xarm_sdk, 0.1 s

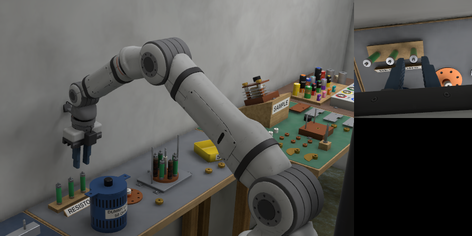R 724 -243 915, 10 -2 -99, -22 -98 0, 26. Camera -109 852 1603, 40 -84 -37, -90 -44 4
arm.set_servo_cartesian([724.5, -242.6, 914.7, 179.9, -6.0, -12.7])
arm.set_gripper_position(204)

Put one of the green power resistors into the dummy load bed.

arm.set_servo_cartesian([723.7, -242.4, 910.9, 179.9, -6.0, -12.7])
